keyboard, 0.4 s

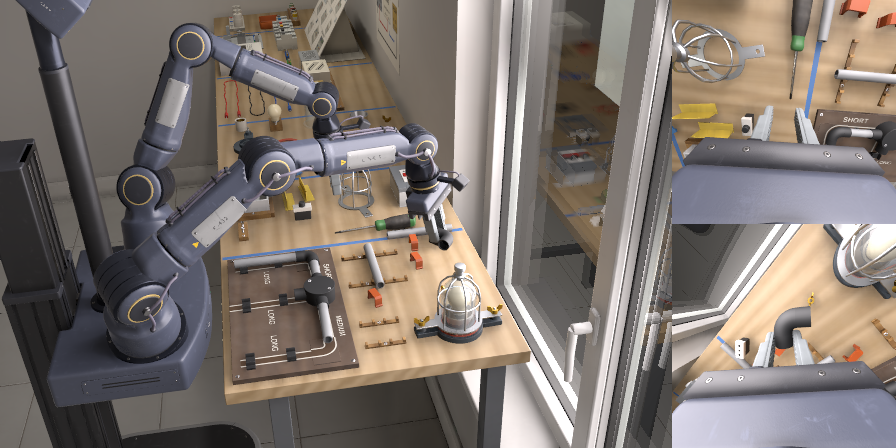R 169 897 1425, 21 98 6, -52 16 -84, 25. L -51 896 1652, 7 100 1, 14 0 -99, 31. Base. Camera 1023, -3 52 85, 100 6 0

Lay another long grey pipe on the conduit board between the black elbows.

R> a66 r1 s66 e14 j1 x24 L> d91 f3 s17 l2
